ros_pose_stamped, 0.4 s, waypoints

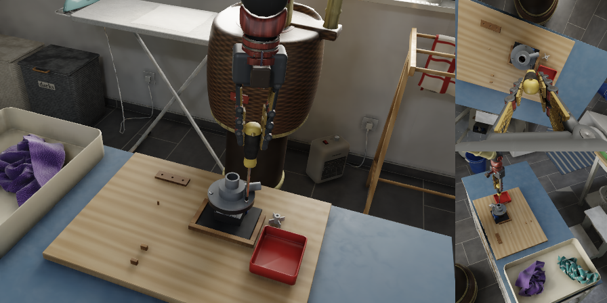R 625 212 287, 0 0 -100, -45 89 0, 31. Camera 1292 458 759, -74 -33 -59, -44 90 4
pose: {position: {x: 0.6249, y: 0.2121, z: 0.2869}, orientation: {x: 0.233, y: -0.972, z: -0.002, w: 0.000}}
gripper: {position: 0.0308}

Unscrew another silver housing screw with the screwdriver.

pose: {position: {x: 0.6193, y: 0.2146, z: 0.2842}, orientation: {x: 0.662, y: -0.749, z: 0.000, w: 0.001}}
gripper: {position: 0.0001}
